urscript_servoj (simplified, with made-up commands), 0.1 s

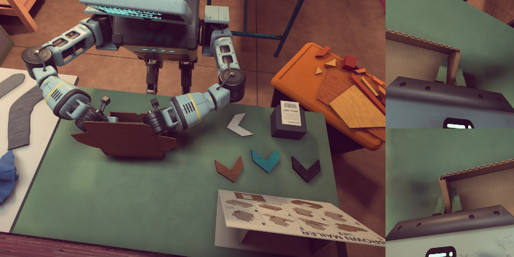R joints 141 29 -104 85 -57 100 -128, 504 -165 26, -42 -1 -91, -3 100 0, 9. L joints 136 15 -97 77 -58 103 -113, 496 67 32, -44 6 -89, -5 99 9, 13. Torso joints 253. Base. Camera 946 189 899, -46 -1 -89, -7 100 2
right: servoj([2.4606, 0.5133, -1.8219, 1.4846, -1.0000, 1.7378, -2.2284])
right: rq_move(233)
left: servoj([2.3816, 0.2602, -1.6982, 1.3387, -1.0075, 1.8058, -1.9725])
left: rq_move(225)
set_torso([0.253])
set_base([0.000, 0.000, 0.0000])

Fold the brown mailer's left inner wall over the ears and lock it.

right: servoj([2.4599, 0.5084, -1.8262, 1.4735, -1.0023, 1.7514, -2.2361])
right: rq_move(239)
left: servoj([2.3894, 0.2333, -1.7830, 1.3232, -0.9999, 1.8189, -1.9729])
left: rq_move(239)
set_base([0.000, 0.000, 0.0002])
